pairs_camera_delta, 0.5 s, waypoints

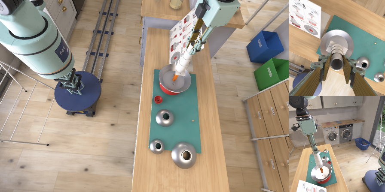R 233 -237 657, -8 39 92, 24 90 -36, 33. Base. Camera 884, 8 -39 -92

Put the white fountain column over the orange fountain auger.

position x=-8 y=+40 z=+93 grip=-33
